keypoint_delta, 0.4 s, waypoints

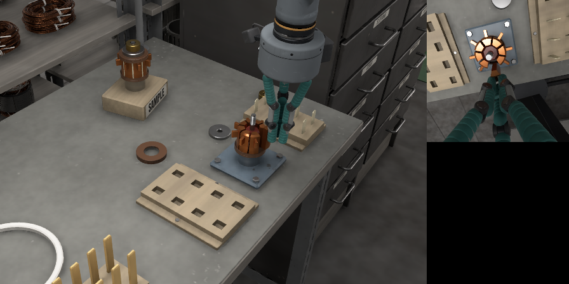R 140 590 769, 0 100 0, 11 0 99, 6. Camera 689, 3 62 78, 100 -4 0

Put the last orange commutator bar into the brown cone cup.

R492507506499500507498500494
